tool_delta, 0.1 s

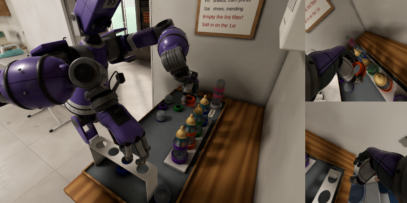R -59 335 288, 1 100 0, 74 0 -68, 42, tips 15 18 124, 24 75 125, 7 75 125, -10 40 66. L 147 362 592, -1 100 0, -69 0 -73, 50, tips 15 -13 124, 24 -78 125, 6 -78 125, -10 -42 56. Base. Camera 1477, -1 53 85, 100 2 0

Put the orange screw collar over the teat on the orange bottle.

R500500500t500500500i500500500m500500500r500500500 L535532516500501499485t501477496i499511498m501512497r500501500 B500500500
